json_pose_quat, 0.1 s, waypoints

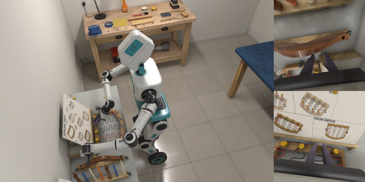R 517 74 70, 64 1 -77, 3 -100 0, 24. L 547 370 66, 0 -31 -95, 100 1 0, 42. Base. Camera 282 1168 1568, -10 -67 -74, -98 20 -6
{"right": {"position": [0.517, 0.074, 0.070], "rotation": [0.003, -0.941, -0.013, -0.338], "gripper": 0.024}, "left": {"position": [0.547, 0.370, 0.066], "rotation": [0.112, 0.694, 0.703, -0.110], "gripper": 0.042}, "base": [0.000, 0.000, 0.000]}

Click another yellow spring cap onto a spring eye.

{"right": {"position": [0.517, 0.073, 0.054], "rotation": [0.005, -0.943, -0.012, -0.333], "gripper": 0.012}}
